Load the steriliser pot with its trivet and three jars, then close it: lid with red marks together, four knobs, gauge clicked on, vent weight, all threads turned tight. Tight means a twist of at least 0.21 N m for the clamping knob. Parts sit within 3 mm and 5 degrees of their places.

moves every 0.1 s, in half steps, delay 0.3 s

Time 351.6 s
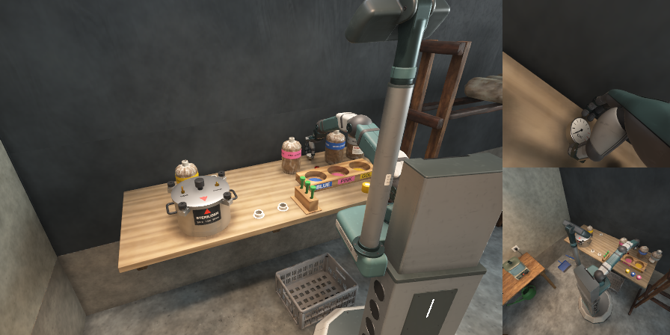C528 R583685631500600500481500598053t515514624i524582626m506582625e607605521

Rt500505500i500495500m500495500
Rm500495500
Ri500495500m500495500
Rt500504500i500495500m500495500
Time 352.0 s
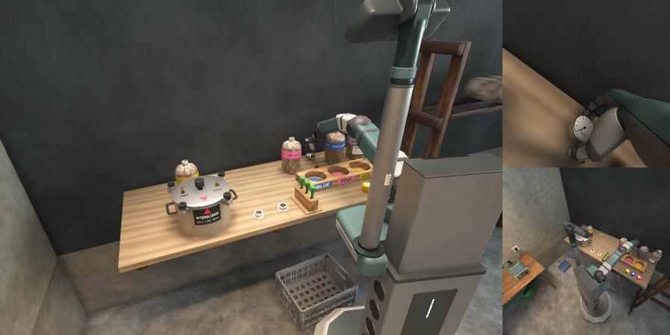C528 R583687631500600500481500598057t515511624i524583625m506583625e607605521

Rt500504500i500495500m500495500
Rt500504500i500495500m500495500
Rt500507499i500497499m500498499
Rt502522495i499491498m500491497
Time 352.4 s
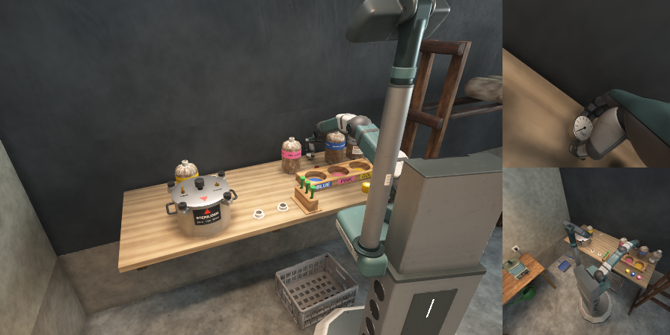C528 R583686631500600500481500598045t515517624i524577625m506577625e607605521

Rt503535489i498484496m500485495
Rt504538487i498482495m499483494
Rt503538487i498479495m499480494
hold
hold
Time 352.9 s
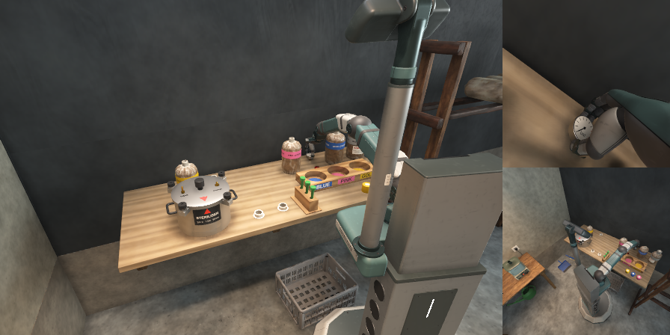C528 R583687631500600500481500598040t515520624i524574625m506575625e607605521

Rt504538486
hold
R500498500
R500488500
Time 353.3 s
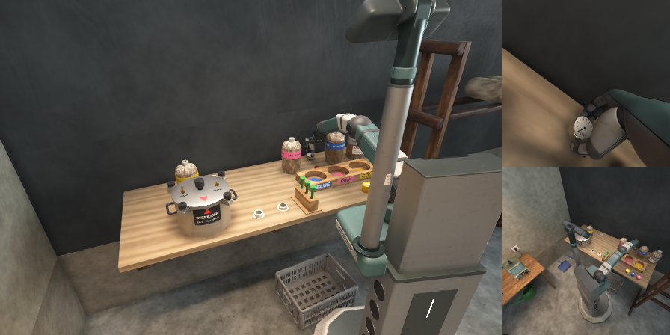C528 R583686631500600500481500598039t515520624i524573625m506574625e607605521

R498474499
R498452499
R501432498
R503410490
R505398483
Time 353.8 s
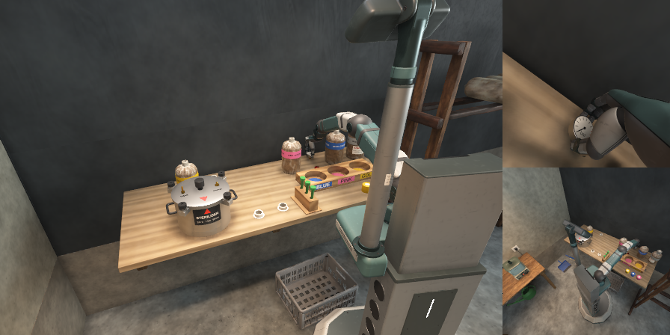C528 R582683631500600500481500598039t515520624i524574625m506574625e607604521

R507394475
R508394469
R508396465
R509396461
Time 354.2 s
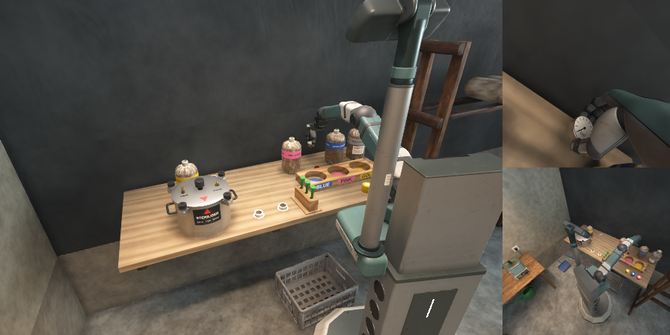C528 R583663629500600500481500598039t515520624i524574625m506574625e608594517

R509398459
R509402459
R508412463
R507426467
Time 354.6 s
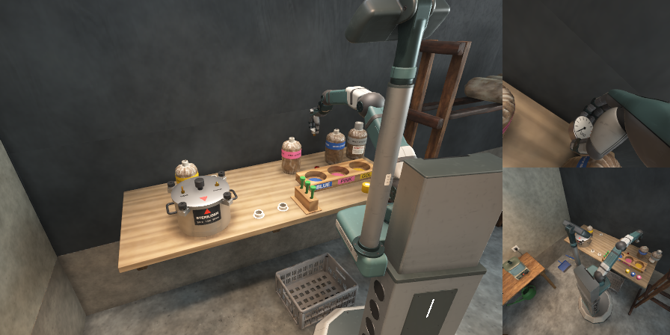C528 R585641621500600500481500598039t515520624i524574625m506574625e610579508

R504450476
R502470486
R500486494
R501494498
